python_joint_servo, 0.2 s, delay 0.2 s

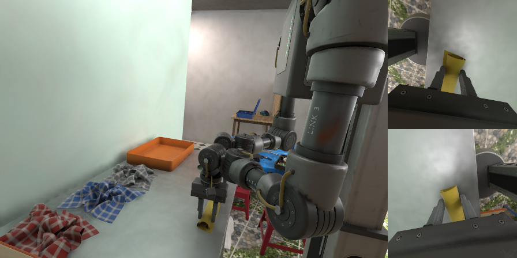R joints -5 10 -47 105 40 -95 -81, 289 -124 26, 0 0 -100, -100 2 0, 38. L joints 0 6 -55 100 40 -95 -76, 293 63 27, 0 0 -100, 100 -2 0, 34. Torso joints 916. Base. Camera 201 670 452, 25 -94 -21, -96 -27 8
right.servo_j([-0.096, 0.181, -0.819, 1.833, 0.707, -1.655, -1.418])
right.gripper.move(0.038)
left.servo_j([-0.007, 0.109, -0.960, 1.739, 0.692, -1.663, -1.319])
left.gripper.move(0.034)
torso.move(0.916)
base.move(0.000, 0.000, 0.000)

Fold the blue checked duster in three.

right.servo_j([-0.089, 0.191, -0.833, 1.847, 0.707, -1.665, -1.403])
right.gripper.move(0.039)
left.servo_j([-0.001, 0.117, -0.969, 1.754, 0.692, -1.677, -1.310])
left.gripper.move(0.039)
